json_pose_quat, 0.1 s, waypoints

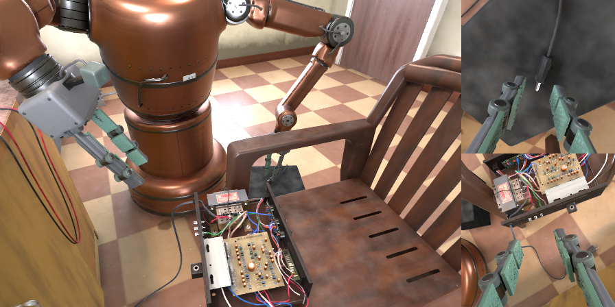R 722 -141 702, 2 44 -90, 97 -23 -9, 45. L 331 362 224, 7 -21 -97, 94 35 0, 36. Camera 1140 -100 1006, -76 26 -59, 33 94 -1
{"right": {"position": [0.722, -0.141, 0.702], "rotation": [0.172, -0.769, -0.598, -0.147], "gripper": 0.045}, "left": {"position": [0.331, 0.362, 0.224], "rotation": [0.091, 0.568, 0.816, -0.065], "gripper": 0.036}}

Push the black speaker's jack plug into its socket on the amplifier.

{"right": {"position": [0.722, -0.140, 0.702], "rotation": [0.170, -0.769, -0.598, -0.147]}, "left": {"position": [0.331, 0.362, 0.212], "rotation": [0.091, 0.568, 0.816, -0.063]}}
